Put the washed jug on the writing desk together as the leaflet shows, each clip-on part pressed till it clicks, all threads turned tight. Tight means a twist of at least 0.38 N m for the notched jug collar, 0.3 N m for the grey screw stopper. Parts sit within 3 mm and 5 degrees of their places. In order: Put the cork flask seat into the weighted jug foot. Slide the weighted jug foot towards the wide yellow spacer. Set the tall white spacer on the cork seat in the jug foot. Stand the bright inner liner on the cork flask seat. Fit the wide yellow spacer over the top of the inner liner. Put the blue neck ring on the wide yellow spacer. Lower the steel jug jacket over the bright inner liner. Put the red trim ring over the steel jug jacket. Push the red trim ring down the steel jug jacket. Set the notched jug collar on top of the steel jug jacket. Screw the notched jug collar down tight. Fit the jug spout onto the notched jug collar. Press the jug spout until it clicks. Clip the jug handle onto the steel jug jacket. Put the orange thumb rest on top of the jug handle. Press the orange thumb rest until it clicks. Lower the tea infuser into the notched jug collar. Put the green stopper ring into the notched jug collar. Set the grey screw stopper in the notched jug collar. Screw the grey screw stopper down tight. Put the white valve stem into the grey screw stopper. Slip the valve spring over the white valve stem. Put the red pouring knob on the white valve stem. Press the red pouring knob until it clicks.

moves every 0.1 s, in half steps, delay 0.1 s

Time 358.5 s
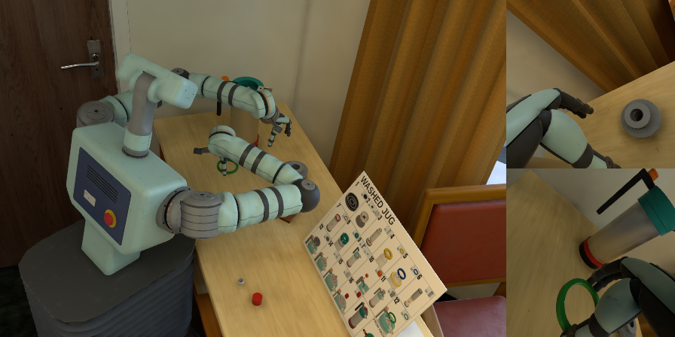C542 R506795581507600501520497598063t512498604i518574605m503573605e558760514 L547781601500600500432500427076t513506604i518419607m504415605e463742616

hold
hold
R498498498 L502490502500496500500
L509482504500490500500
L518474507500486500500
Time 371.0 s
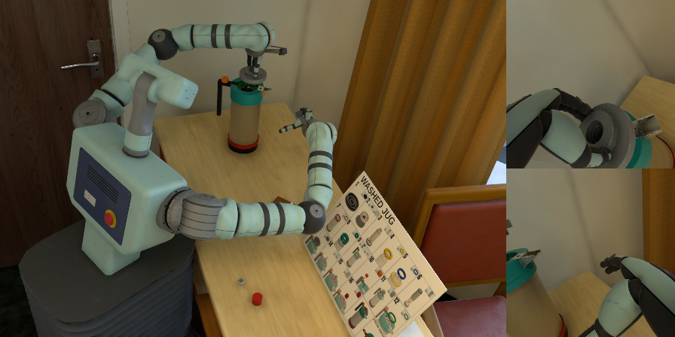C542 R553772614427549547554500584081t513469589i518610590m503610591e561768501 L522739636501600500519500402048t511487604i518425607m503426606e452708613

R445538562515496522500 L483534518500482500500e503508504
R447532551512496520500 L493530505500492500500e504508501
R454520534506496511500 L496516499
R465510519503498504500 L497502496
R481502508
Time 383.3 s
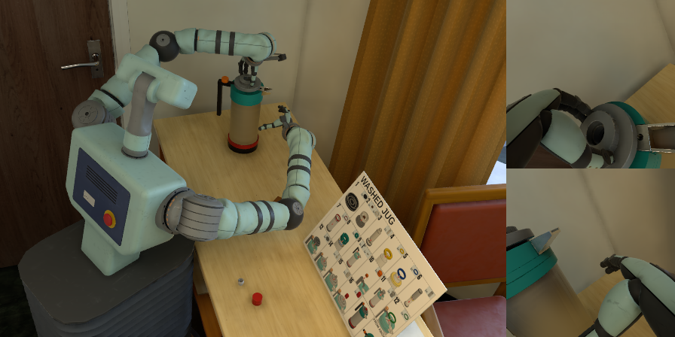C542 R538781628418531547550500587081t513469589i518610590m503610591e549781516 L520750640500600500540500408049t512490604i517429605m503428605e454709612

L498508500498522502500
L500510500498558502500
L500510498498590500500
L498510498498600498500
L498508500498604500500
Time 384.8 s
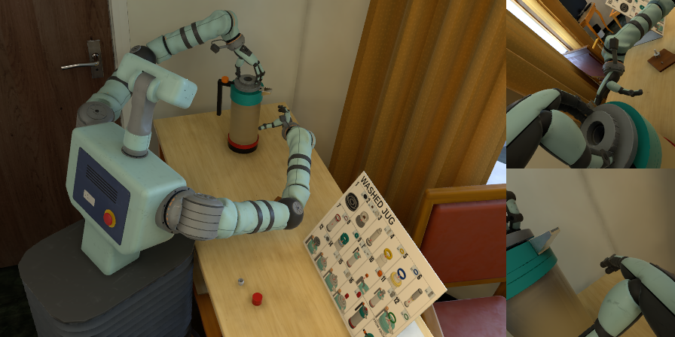C542 R538781629418532547550500587081t513469589i518610590m503610591e550781516 L519751640500600499412500547048t511490604i518430605m503429605e439737633

L499508496502552500500
L499508496
L500508498500504500500i499520497
hold
hold
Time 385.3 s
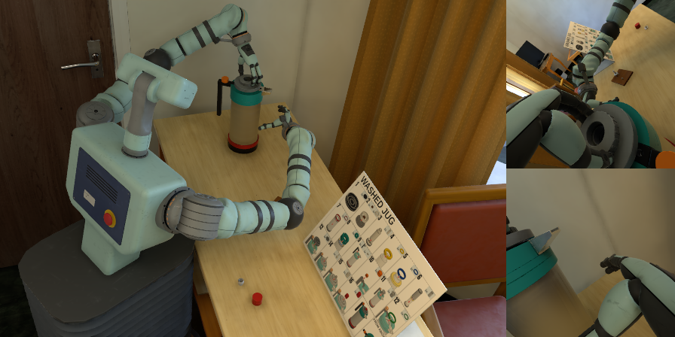C542 R538781629418532547550500587081t513469589i518610590m503610591e550781516 L519751640500600499432501573048t511491604i518431605m503429605e445735629

L500504498t502480498i499513499m500505500
L500502498500498500500t500495500i500503500m500501500
L499500496500488500500t500501500i500499500m500499500
L500498498502474500500t500501500i500498500m500498500
L498498498502442502500t501501500i500498500m500497500
L498498498502410500500t501501500i500497500m500497500
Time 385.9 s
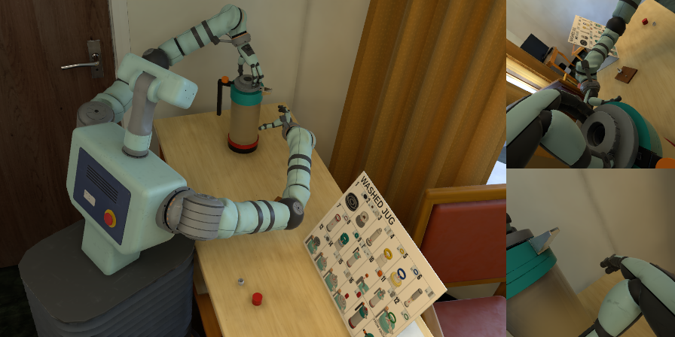C542 R538782629418531547550500587081t513469589i518610590m503610591e550781516 L519751640500600500425500566052t510494604i519429605m503428605e442736631

L499498496502398498500t501507499i499493500m500493500
L499500496500396498500t502512499i499487499m500488500
L500500498500398500500t502509500i499488499
L502498498500398500500t502504500m500491500
L502498500500396498500t501500501i500501501
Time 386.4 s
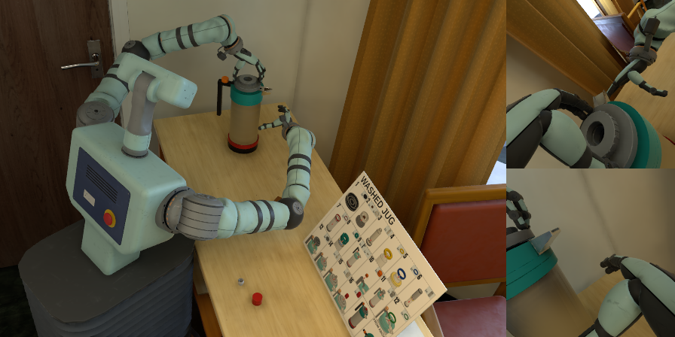C542 R538781629418532547550500587081t513469589i518610590m503610591e550781516 L519751639499600500402499479074t512504604i518416605m504417605e427731636

L502496498500396498500t500499501i500504501m500500501
L499496496500396500500m500504501
L499496496500394500500t501498500m500505500
L500496498502394500500t501492501i500505501m500502500
L500496498502394502500t501490501i499506501m500501500
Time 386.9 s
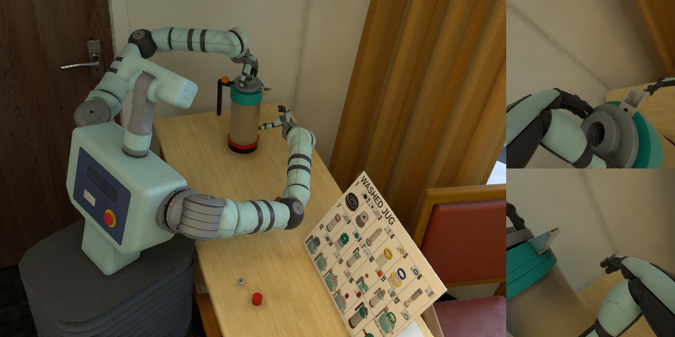C542 R538781629418531547550500587081t513469589i518610590m503610591e550781516 L519751640500600499464499407074t512504605i518418605m503416605e436717628

L500498498500396502500t501490501i499506501m500502500
L500498498500404500500t501491500i500505500m500503500
L500496498502440500500t502490500i500505500
L498496498500480500500
L496498499t502496500i500501500m500501500
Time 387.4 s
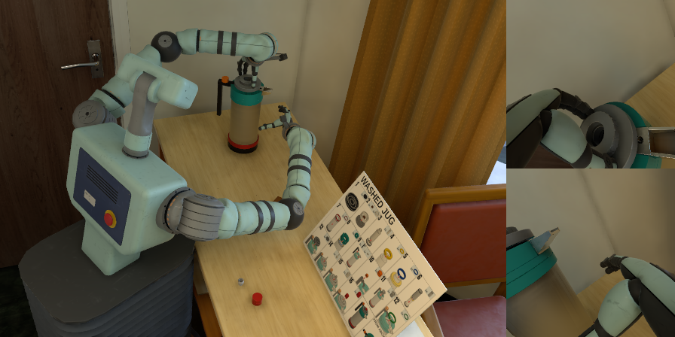C542 R538781629418531547550500587081t513469589i518610590m503610591e550781516 L520751640500600501547501412063t511497605i518425606m503418605e456709610

L496500499500500500500t502509499i500492499m500499500
Lt502510499i500490499
L498498498t502510499
Lt500503500i500498500
L498498498500502500500t500494500i500505500m500505500
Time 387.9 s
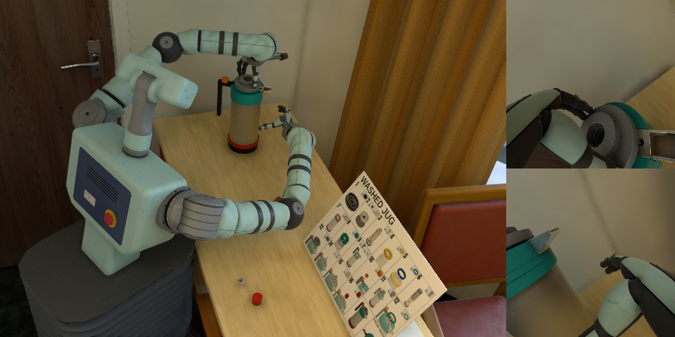C542 R538781629418531547550500587081t513469589i518610590m503610591e550781516 L519751640500600501548501412074t513504604i518417605m503419605e456709610

L497498496498506498500
L497498496498510498500i500505500m500505500
L497500496500510500500t500494500i500505500m500505500
L498500498500510500500t499494500i500505500m500505500
L498500498498512500500t499494500i500505500m500505500
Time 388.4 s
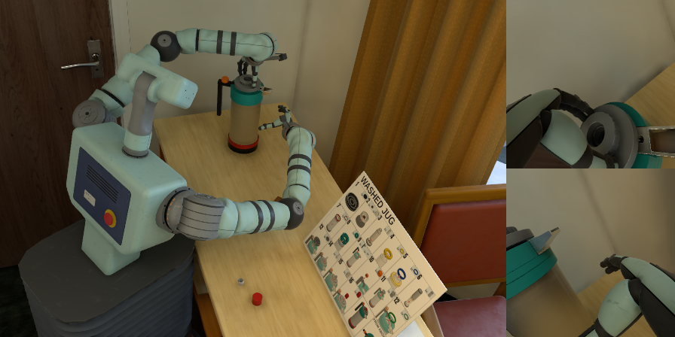C542 R538781629418531547550500587081t513469589i518610590m503610591e550781516 L519751640500600500542500409061t513497604i518424605m503423605e454709612

L498500498498510500500t500494500i500505500m500505500
L498504498500510498500t500495500i500505500m501505500
L500508498500532498500t500500501i500505500m501505500
L500512498498572500500i500505500m500505500
L498512498498598500500t499499500i500501500m500500501
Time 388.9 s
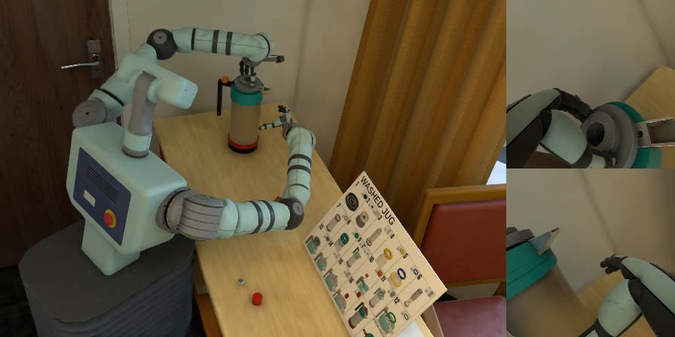C542 R538781628418531547550500587081t513469589i518610590m503610591e549781516 L520751640500600500520500402052t513493605i517429605m503428605e447711619

L498510498498606500500t500489499i500507500m500503500
L499508496498608500500t500478497i500513499m500506500
L497508496498608500500t501471494i500519498m500509499
L498508498498606500500
L498508498498606500500t501472494i500520497m501511498
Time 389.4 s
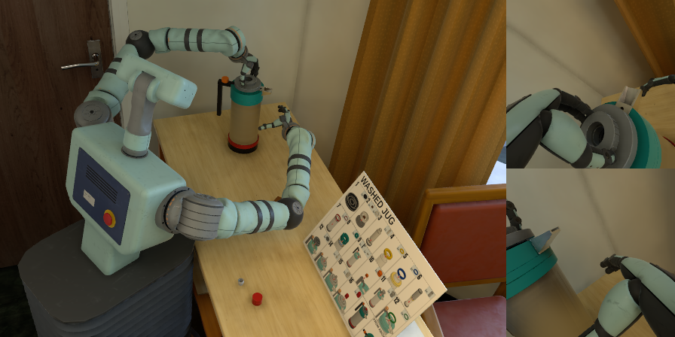C542 R538781629418532547550500587081t513469589i518610590m503610591e550781516 L519751639500600500428500430048t514490605i517429605m503428605e429725633

L498506498498606500500
L498508498498608500500m501511498
L498508498500608502500
L500508498500606502500
L500508498498606500500
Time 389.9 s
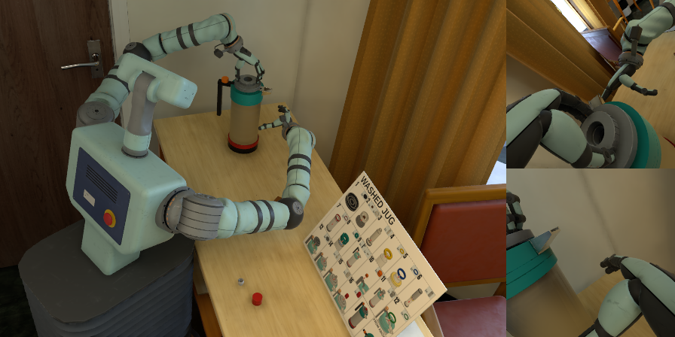C542 R538781629418532547550500587081t513469589i518610590m503610591e550781516 L519751639500600500403500523048t514490605i518430605m503429605e433736635

L498508500498608500500
L500508498500584500500
L499508496502540500500
hold
hold
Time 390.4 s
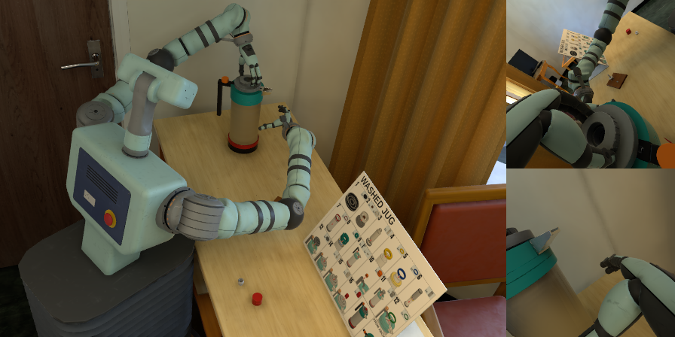C542 R538781629418531547550500587081t513469589i518610590m503610591e550781516 L519751639500600500439500580048t514491605i518431605m503430605e448734627

hold
R489498504t500505505i500494505m500495504 L498504498t501485498i500509499m500505499
R476498513 L498500498500498500500t501500500i500500501m500501500
R463496520t500504504i500494505m500495504 L498500498500490500500t500501500i500499500m500499500e503514504
R454496524i500495504m500495504 L498498498500474500500t500501500i500498500m500498500
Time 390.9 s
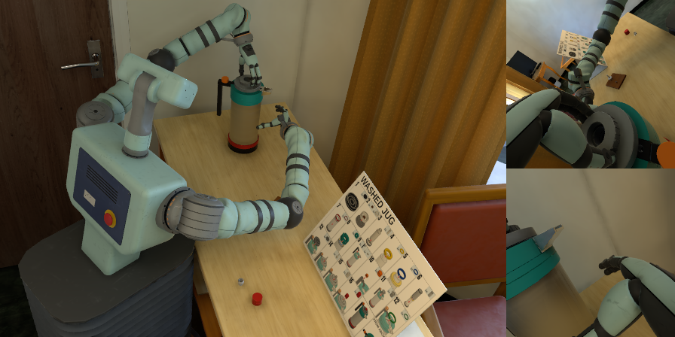C542 R535782631418531547550500587081t513473593i518605594m503606594e548781518 L519751640500600500438500579050t514492605i518430606m504429605e448735628

R452496524t500501501 L498498498500440500500t500501500i500498500m500498500
R454496524t500501501i500498501 L498498498500408500500t500502500i500497500m500497500
R461498518t500503502 L498498498502394500500t500509500i500491500m500492500
R472498512t500501501i500498501m500499501 L499498496502392500500t500512499i499487499m500488500
R487496505t500508504i500493503m500496502 L501498496500392498500t500508499m500489500
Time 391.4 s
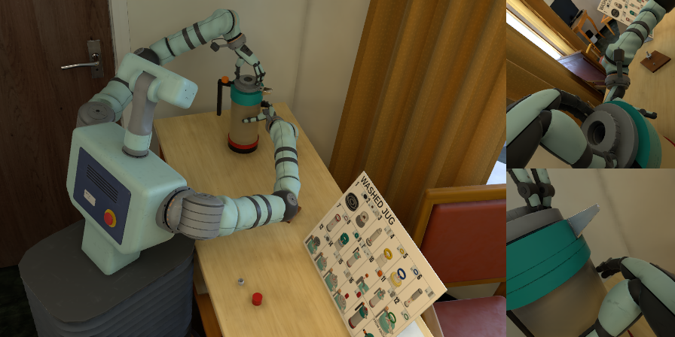C542 R524782637418532547550500587081t513475595i518601597m503602598e545780523 L519751640499600500404499527059t513496605i518424606m504425605e433738635

Rt500501500i500499500m500499500 L501498496500392498500t500503500i500497500m500492500
Ri500502499m500501500 L502498498500392500500t500499500i500502500m500498500
Rm500502499 L502496498500392500500m500503500
L501496496500392500500i500502500m500505500
L500496498500392500500
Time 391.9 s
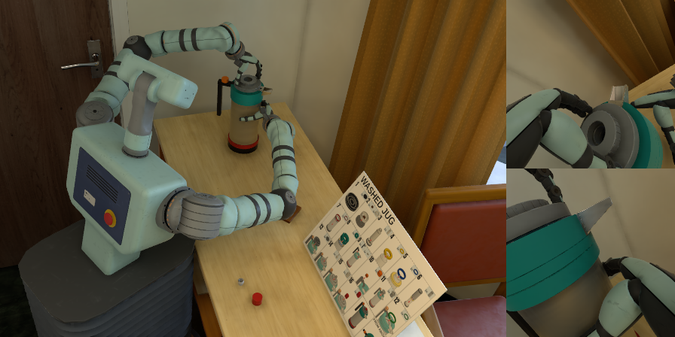C542 R522782638418532547550500587081t513478596i518600597m503601598e545780524 L519751640499600500428499431074t513503604i518418605m504415605e430726633

L500496498502392500500
L500496498502392502500
L500496498500392502500
L499496496500400500500
L499494494502438500500
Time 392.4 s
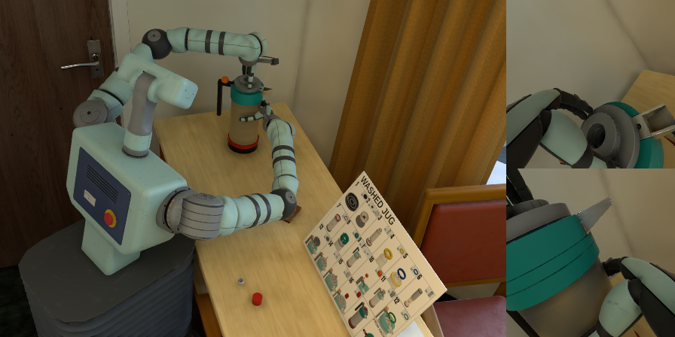C542 R522782638418531547550500587081t513478596i518601597m503602598e545780524 L519751640500600499523499403072t513503604i518418605m504418605e449711617

L497494496502478500500
hold
hold
hold
L499498496
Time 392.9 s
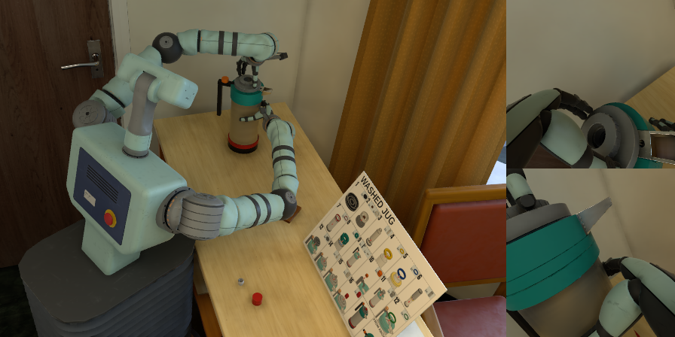C542 R522782638418532547550500587081t513477596i518601597m503602598e545780524 L519751640500600500549500413072t513503604i518418605m504418605e456710610

L499498494
L499498494
L499498496
hold
hold
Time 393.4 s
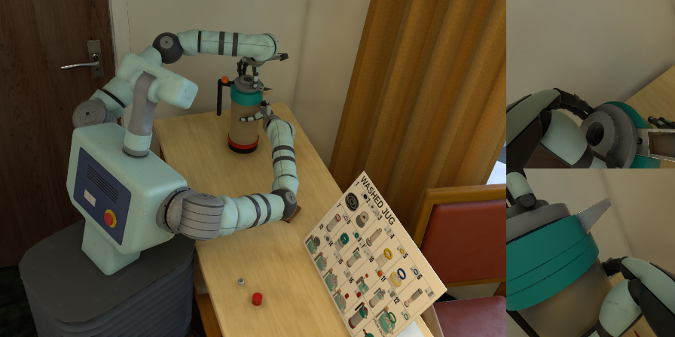C542 R522782638418531547550500587081t513478596i518601597m503602598e545780524 L520751640500600500549500413072t513503604i518418605m504418605e456710610

Rt500501502i500498502m500498502 L496498499500506500500t500496500i500503500m500503500
Rt500508505i500492505m500492505 L496498499498510500500t500493500i500506500m500501500
Rt500511507i500490507m500490506 L496496499498510500500i500506500
Rt500508503i500494502m500497500 L498498498500510500500t499493500i500506500
Rt500497498i500497501m500499501 L497498496500510500500t499493500i500506500
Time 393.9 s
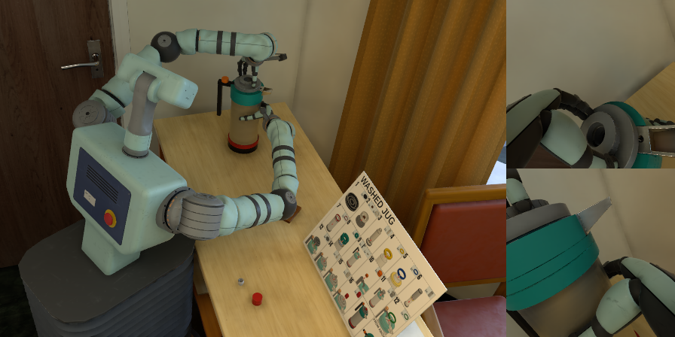C542 R523782638418531547550500587081t513485601i518595602m503594603e545780524 L519751640500600499543500410062t513497604i518424605m504419605e455710612

Rt500498498i500495502m500499500 L497496496500510500500i500506500
Rt500519505i500487505m500494502 L498498498500510500500t500499500i500506500
Rt501533507i499479506m500489502 L498498498500518500500t500493500m500503500
Rt501539505i499474505m500488502 L497500496498552500500t501479497i500512499m500508500
Ri499474505 L495500497498588498500t502467493i500520498m500512500
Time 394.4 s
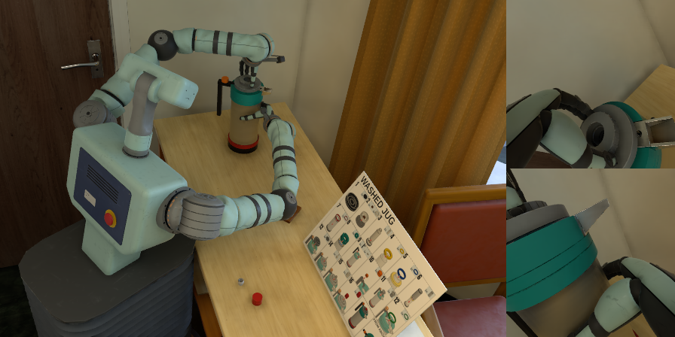C542 R523782638418531547550500587081t512487602i518592603m503592603e545780524 L520751640499600500527500404055t514492604i518429605m503420605e452710614

L494500499498606498500t501466492i500523497m500511500
L494500501498610498500t501465490i499527495m500510499
Ri500474505 L496500501498608498500i499528494
L498500500498608498500t502465489
L498500500500610500500
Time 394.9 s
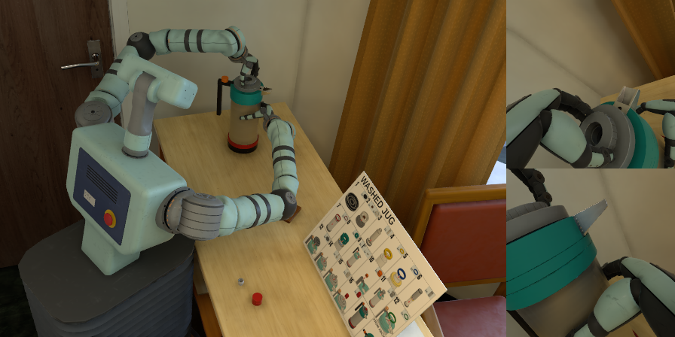C542 R523782638418531547550500587081t513488603i517592603m503592603e545780524 L519751639499600499427499432047t513488605i518430605m503427605e430726633

L498500500500606500500
L498498500498584498500
L500498500498560498500
Rt499528504i500480505m501492501 L500500500500550500500
Rt498518504i500485504m501495501 L500500498500548500500
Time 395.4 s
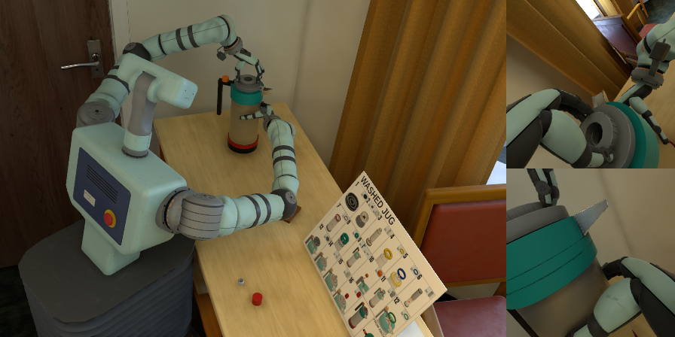C542 R523782638418531548550500587081t513488603i517592603m503592603e545780524 L519751639500600500400500494047t513489605i518430605m503428605e428734636

Rt498513503i501488504m501497501 L500498498498548498500
Rt498509502i501490503m500498500 L500498498498548500500
Rt498518504i500485504m500495501 L502498498500550500500
Rt499530504i500477505m500491501 L502498498500550498500
Rt499536504i500474505m501489502 L500498498500548500500
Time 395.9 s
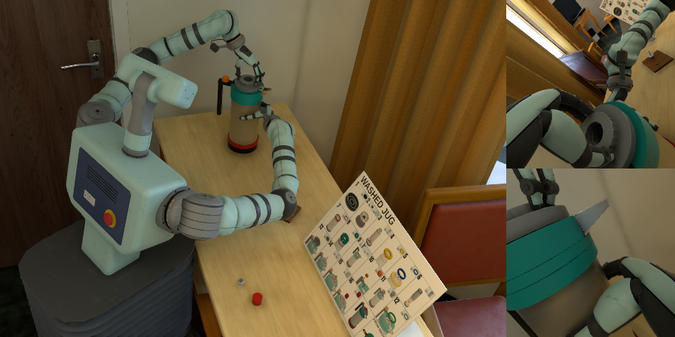C542 R523782638418531548550500586081t513487602i517592603m503591603e545780524 L519751640500600500410500543047t515489605i518430605m503428605e435738634

Ri500474505 L501498496500546500500
L501498496500530500500t498464489
hold
Lt494464489m502505500
hold
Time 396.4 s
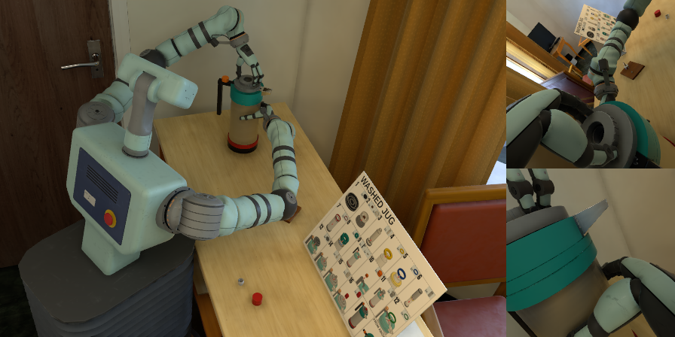C542 R523782638418531548551500586081t512487602i518591603m503591604e545780524 L518751640500600500421500561047t518489605i518430605m503429605e440737632

L500498498500500500500
hold
L499498496t493464488
hold
Rt499529504i500478505m500491501 Lt494469491i499523496
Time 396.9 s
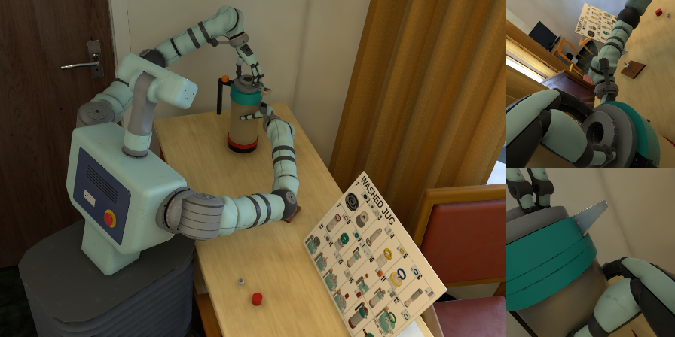C542 R523782638418531548551500586081t513487602i518592603m503591604e545780524 L518751640500600500420500560047t516489605i518430605m503428605e440737632

R492498500t499512503i500491503m500496501 Lt498487498i500510499m501502499
R490496500t500499500i500500499m500501500 Lt501500500i500499500m500499500
R490496500t500499499i500501499m500501499 L501498496498494500500t501500500
Rt500499499i500501499m500502499 L501496496498482498500t501500500i500498500m500498500
Rt500500499i500502499m500502498 L501496496500452498500t499500500i500497500m500497500
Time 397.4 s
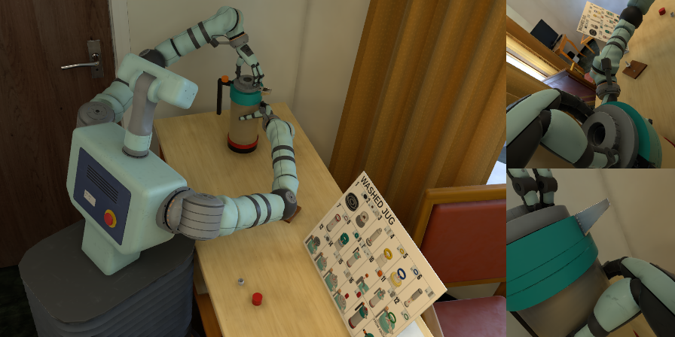C542 R522782638418531548550500586081t512482600i517594602m503593603e545780524 L519751640500600499418500557052t517493605i518429605m503428605e440738632

Rt501499499i500504498m500504497 L501496496500422500500t500502500i500495500m500495500
Rt501494495i500508494m500508495 L499496496500408500500t498510499i500491500m500490500
Rt499494496i500506496 L499496496500404500500t496513499i500490500m500489500
Rm500504498 L501496496500402500500t497508500i500494500m500493500
Rt500499499 L501496496500402500500t498502500i500499500m500498500
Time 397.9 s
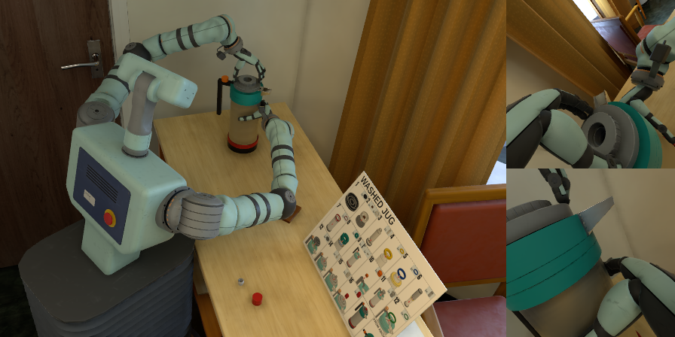C542 R521782638418532547550500587081t512478597i517601597m503601598e545780524 L519751640500600500402499482074t515504604i518418605m503416605e428734636

L500496498500402500500t499498500m500502500
Rt501500500 L500496498500406498500m500503500
L500494498500436498500t499499500
hold
L499498496500496500500
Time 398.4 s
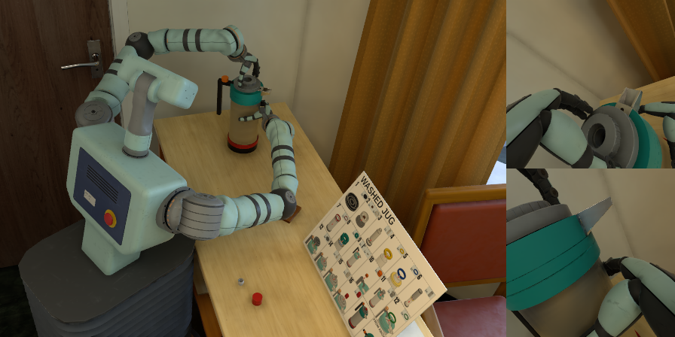C542 R522782638418531547550500587081t513477596i517602597m503601598e545780524 L519751640501600499441500420072t513503604i518418605m503418605e432723632

hold
hold
Rt500501501i500498502m500499501 L498498498500504502500t500497500i500501500m500502500
Rt500507504i500492505m500493505 L496498499500508502500t500494500i500505500m500505500
Rt500512507i500488507m500488507 L496498499500510502500t500494500m500505500
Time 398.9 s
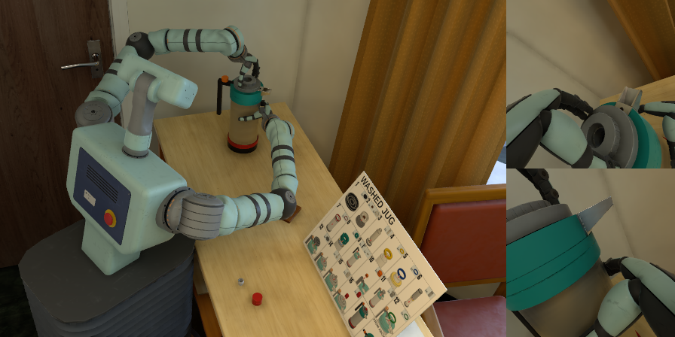C542 R522782638418531547550500587081t513478597i517601598m503601599e545780524 L519751640500600500439500421070t513501604i518419605m503419605e432723632

Rt500509504i500493503m500497501 L498498498500512500500t500494500i500504500m500505500
Rt500497498i500498501m500499501 L499498496500512500500t500494500i500505500m500505500
Rt501510503i500491503m500496501 L499498496500510500500t500494500m500505500
Rt501532506i500480505m500489502 L499498496500510500500t500495500i500505500m500505500
Rt502548503i500469505m500484502 L499498496500510500500t499500500i500505500m500505500
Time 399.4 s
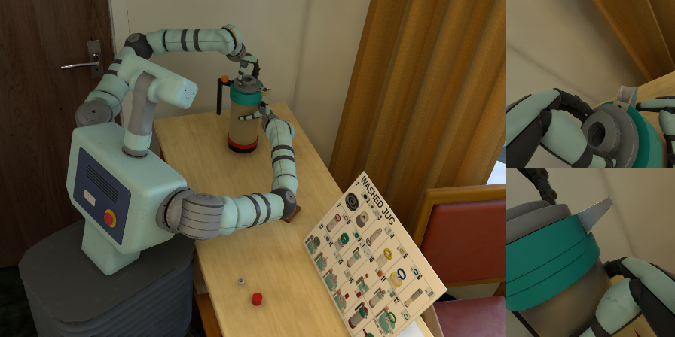C542 R522782638418532547550500587081t513485601i517593602m503593603e545780524 L519751640499600500431500427055t513494604i518427605m503426605e431724633

Rt502550501i499467504m500484501 L498498498500510500500t500501500i500505500m500505500
L498498498500510500500i500501500m501500500
L498498498500510500500t501482498i500509499m501505499
L497498496500514500500t502466493i499520497m501511498
Rm501484501 L499498496500524500500t504455486i499529493m501516497
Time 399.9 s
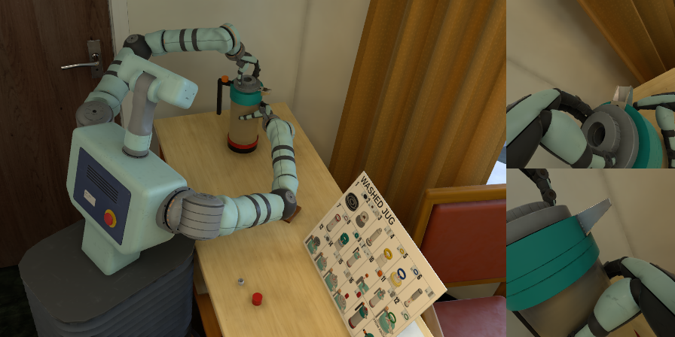C542 R522782638417531547549500587081t512488602i517592602m503592603e545780524 L519751640500600500424500435050t513492604i518430605m503428605e429726634

L500496498498534500500t503458486
L500498498498540500500t502456484i500531492m501518496
L499498496500540500500m501516496
L499498494500530500500t497457484
L499498494500522500500
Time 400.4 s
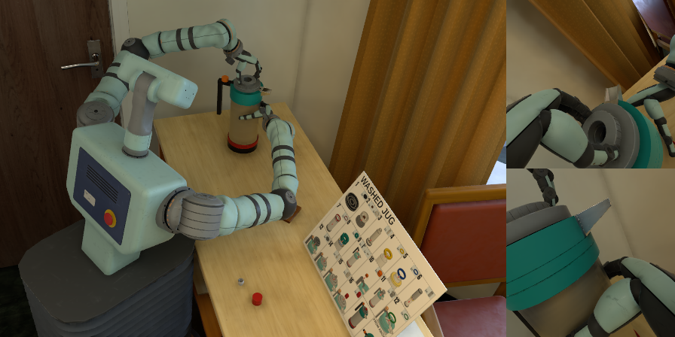C542 R522782638418531547550500587081t512487602i517592602m503592603e545780524 L519751640499600500408499461046t520490605i515430605m503431605e427730635

Rt502541503i500473505m500487502 L501498494500518500500
Rt501532504i500479505m500490502 L499498494498516500500t494457483i502532491
Rt501523504i500484504m500493501 L499498494498516500500
Rt501514504i500490504m500496501 L499498494500516500500t492457483
Rt501510503i500492503m500497501 L499498494500518500500
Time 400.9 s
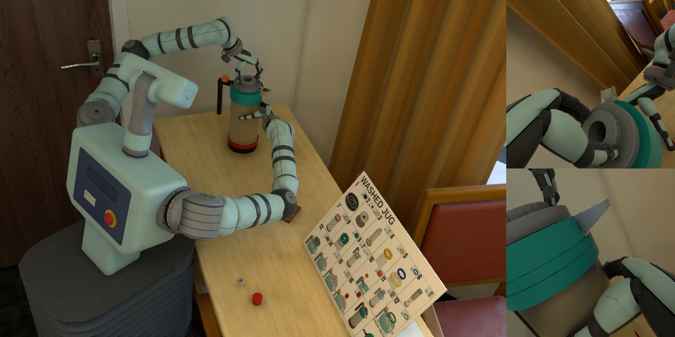C542 R522782638418531548550500587081t512486602i517593602m503592603e545780524 L519751640499600500403499474046t520489605i514430605m502431605e427732636

Rt501508503i500493503m500498501 L499498494500518500500
Rt500518505i500488504m501496501 L499498496500518500500t491457483
Rt501529505i500481504m501492501 L499498496500518500500
Rt501532505i500479505m500491501 L499498494500516500500
Rt501528504 L499498494500516500500t491457483i503532491
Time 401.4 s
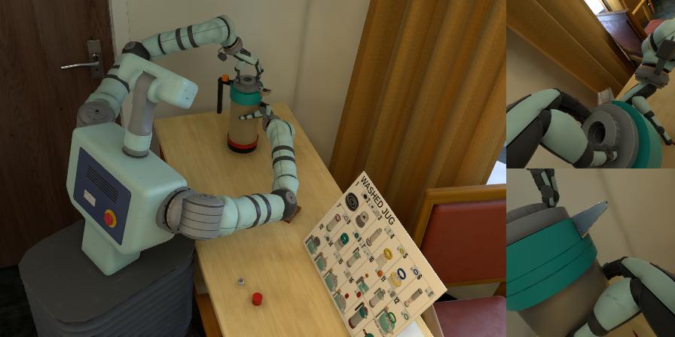C542 R522782638418531548550500586081t513487602i517592603m503592604e545780524 L519751640499600500401499486046t518490605i514431605m502431605e427734636

Rt501537503i500476504m500488501
Rt501544502i500471504m501486501 L499498496500508500500t490457483
Rt501547501i500469504m501485501
Rt501548501i500468504 Lt489456483
Rt501547501i500469504 L498498498500500500500
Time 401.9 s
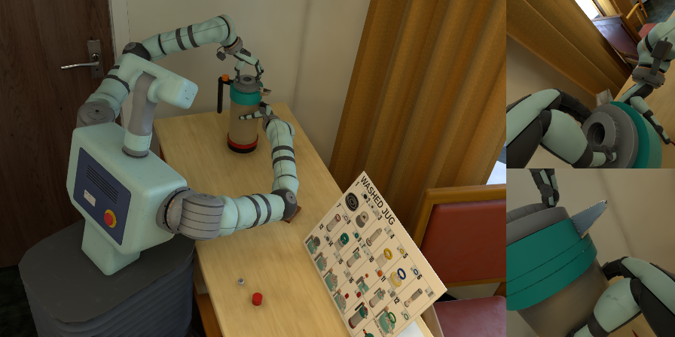C542 R522782638418531548551500586081t513487602i517591603m503591604e545780524 L519751640500600500400500490046t516490604i515431605m502432605e427734636

hold
hold
Ri501468504m500484502 Li502529492m501514497
R490498500t501540500i501470504m500486502 Lt499461488i502525494m501512497
Rt500531502i501476504m501489502 L501496494498500500500t497483498i501511499m501505499
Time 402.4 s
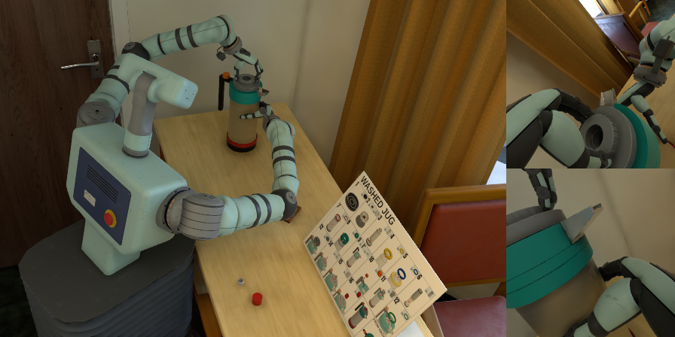C542 R523782638418531549551500586081t513492604i517591603m503590604e545780523 L518751640500600500401500488047t509491604i517432605m503431605e427734636

Rt499521503i501482504m501492501 L501496494498490500500t500501500i498500500m500499500
Rt499512502i501488503m501495501 L501498494500482500500t500501500i498499500
Rt499508502 L501496494500478500500t501500500i499497500m500498500
Rt499515503i501486504m500494501 L499496496500484500500t502500500i499497500m500497500
Rt499511502i501489503m500496501 Lt502502500i500495500m500495500
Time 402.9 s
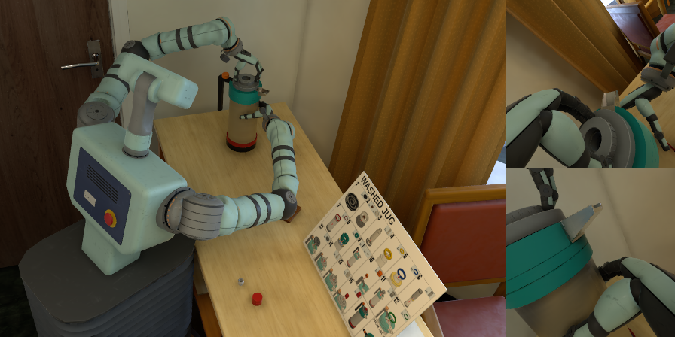C542 R523782639418531548551500586081t512490603i518591603m504591604e545780524 L519751640500600499404500474053t507496604i516431605m503430605e427733636

Rt499507502i500492503m500497501 Lt505507499i501490500m500490500
Rt500504501i500494502m500498500 Lt506510499i501487500m500487500
R491496498500498498500t500503501i500495502m500499500 Lt505507500i501491500m500489500
Rt500507502i500490503m500496501 Lt502501501i501498500
Rt500516503i500484504m500493501 Lt500498501i501502500m501500500
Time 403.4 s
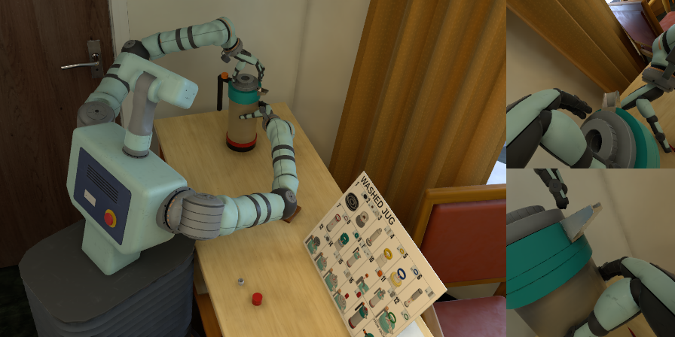C542 R522782639418532547550500587081t513490603i518592603m504591604e545779524 L519751640500600500404500473076t513505604i517417605m503415605e427732636

Rt500526503i500478504m500489501 L496496499m500503500
Rt500525503 Lm500505500
Rt501528503i499477504m499489501 Lt500499500
Rt501521503i499483504m499493501
Rt500513503i500488504m499495502
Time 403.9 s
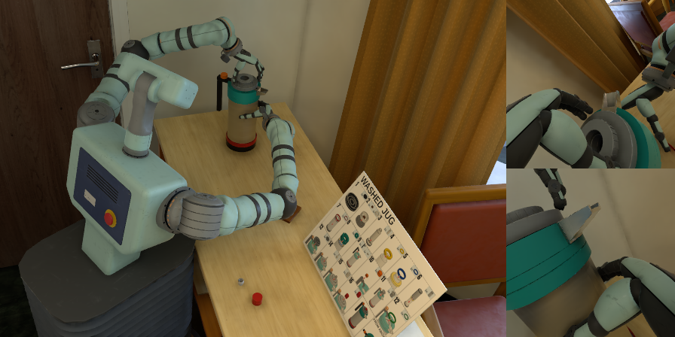C542 R522781638418532547550500587081t512491604i518590603m503590604e545779524 L519751640500600500404500473071t513503604i518419605m503419605e426732636

Rt500506502i500492503m500498501 L498492498
Rt500504501i500493502m500498501 L497480496
Rt500506502i500491503m500496501 L497464496
L500450498
Rt501510502i500488503 L499448496
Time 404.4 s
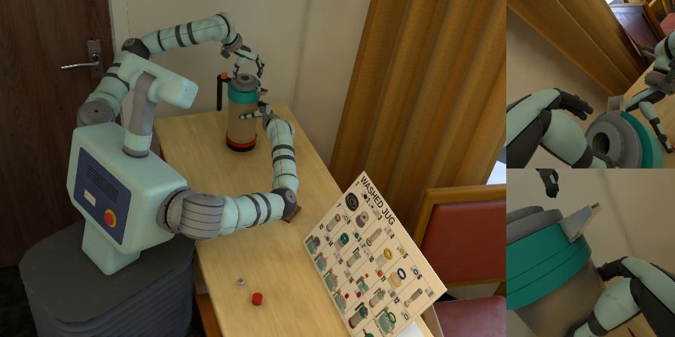C542 R522781639418532547550500587081t512490603i518591603m503591605e545780524 L519746640500600499404500473070t513502604i518419605m503420605e427730635

Rm500495500 L497456496
Rt501509502i499489503m500496500 L498470498
Rt501510503i499490503 L498486498
Rt501507502i499493502m499498501
Rt500505502i500494502m499499501
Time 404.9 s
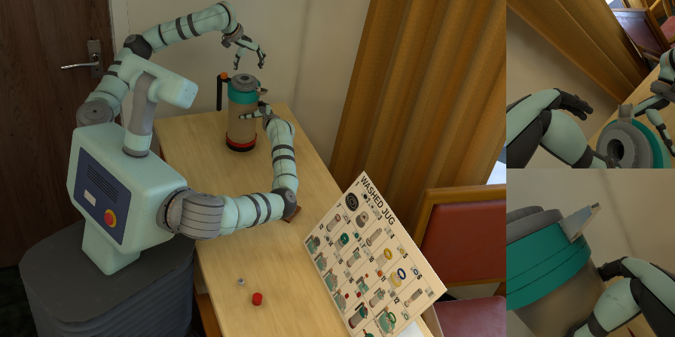C542 R522781639418532547550500587081t513490603i518591603m504590604e545780524 L519738640500600500404500473070t513502604i518419605m503420605e429726634

Rt500508502i500490503m500497501
Rt501515503i500485504m500493501
Lt500501500i501498500m500499500
Rt501517504i499483504m500492501 Lt500504500i501495500m501496501
Lt500507499i502493499m502493500
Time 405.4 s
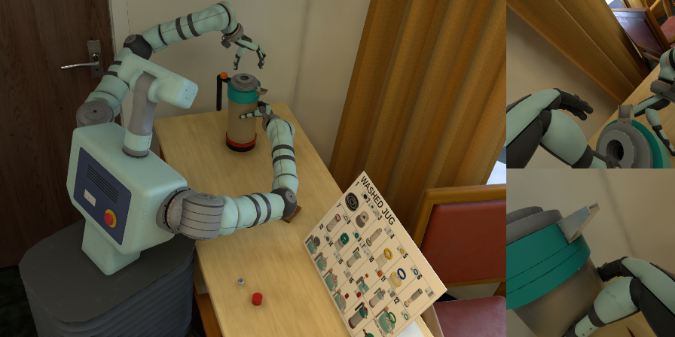C542 R522781638418532547550500587081t513491603i518591604m503590605e545780524 L519738640500600500404500473072t513503604i518418605m503419605e429726634

Rt500516504 Lt500507499i502494499m502492500
hold
hold
hold
hold
